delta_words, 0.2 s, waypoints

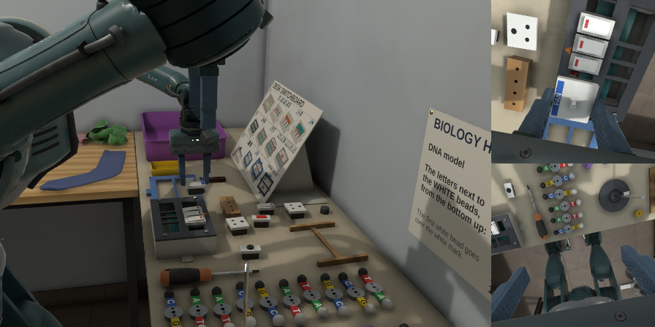R -59 173 681, 0 100 0, 24 0 -97, 110. L -107 440 1050, 1 100 1, -97 1 -24, 45. Base. Camera 562, 1 35 94, 100 -4 0

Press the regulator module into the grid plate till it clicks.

R right 0 L left 11 down 23 away 2 tipaway 0 close 12 B500500500
